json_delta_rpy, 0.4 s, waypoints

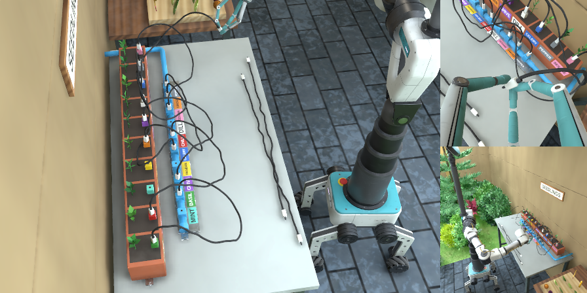R 647 -315 1049, 53 42 -73, 54 -84 -9, 10, tips 0 -12 198, -6 8 193, -11 5 197. Base. Camera 653 1244 2294, 0 -62 -78, -100 0 0

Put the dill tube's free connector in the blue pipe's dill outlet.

{"arm": {"position": {"x": 39.1, "y": 175.7, "z": -5.0}, "rotation": {"roll": -5.2, "pitch": -16.9, "yaw": 6.2}, "grip": 0.24, "thumb": {"thumb_x": -1.0, "thumb_y": 30.5, "thumb_z": -13.0}, "index": {"index_x": -20.7, "index_y": -23.6, "index_z": -16.1}, "middle": {"middle_x": 40.9, "middle_y": -18.1, "middle_z": -23.0}}}
